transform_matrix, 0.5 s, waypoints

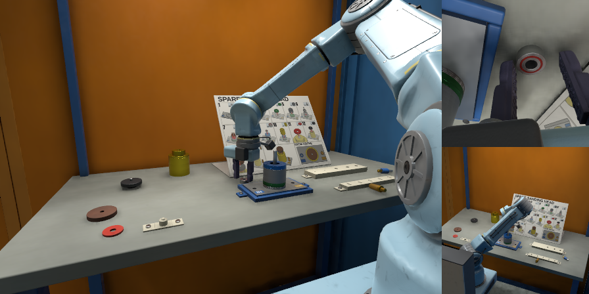R 543 -11 21, 0 -1 -100, 87 50 0, 38. Camera -29 265 229, 93 -31 -18, -32 -95 -1
matrix: -0.501 0.865 0.003 0.543 0.865 0.501 -0.012 -0.011 -0.012 -0.004 -1.000 0.021; gripper: 0.038

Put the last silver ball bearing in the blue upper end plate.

matrix: -0.496 0.868 0.004 0.543 0.868 0.496 -0.008 -0.010 -0.009 -0.001 -1.000 0.019; gripper: 0.000
